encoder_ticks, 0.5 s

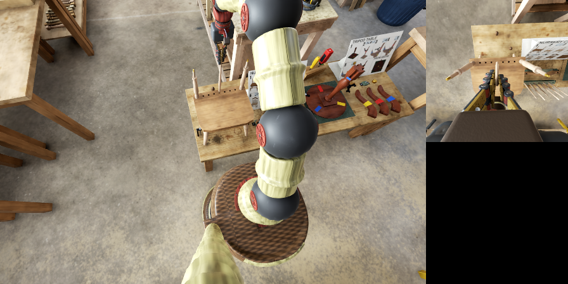R joints 2 31 22 70 0 57 -3, 727 -24 525, 0 0 -100, 1 -100 0, 7. Torso joints 330. Base. Camera 36 179 1235, 35 -8 -93, -23 -97 0
2072,2400,2300,2839,2050,2697,2017,7,330,0,0,2048

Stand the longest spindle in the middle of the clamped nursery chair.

2072,2411,2312,2842,2050,2669,2017,8,330,0,0,2048
